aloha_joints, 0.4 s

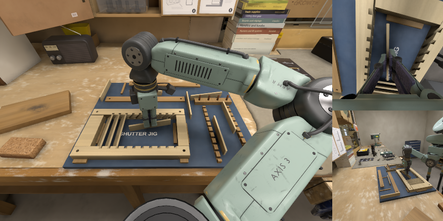R joints 59 110 -68 125 119 -95 -31, 570 58 58, 0 0 -100, -98 -21 0, 5. Torso joints 598. Base. Head 0 44. Camera 238 0 431, 72 0 -69, 0 -100 0
[1.033, 1.921, -1.182, 2.178, 2.078, -1.667, -0.547, 0.04, 0.598, 0.000, 0.000, 0.000, 0.001, 0.767]

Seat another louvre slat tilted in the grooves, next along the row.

[1.002, 1.907, -1.111, 2.135, 2.106, -1.746, -0.780, 0.00, 0.598, 0.000, 0.000, 0.000, 0.002, 0.767]
